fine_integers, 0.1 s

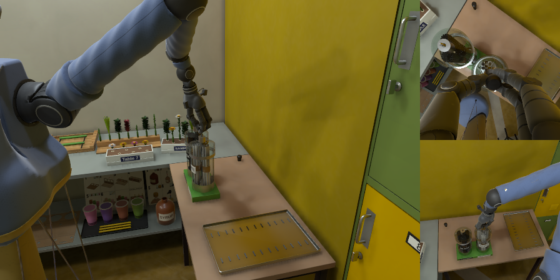R 424 -664 1105, 17 -17 -97, -66 -75 2, 7, tips 0 -14 174, 15 15 176, -15 15 176. Base. Camera -865 -853 1603, 91 10 -39, 11 -99 -2
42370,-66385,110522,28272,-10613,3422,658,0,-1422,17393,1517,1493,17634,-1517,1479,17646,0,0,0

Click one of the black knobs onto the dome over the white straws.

42484,-66407,110639,28284,-10611,3416,0,0,127,16692,1517,188,17095,-1517,179,17046,11,-8,2
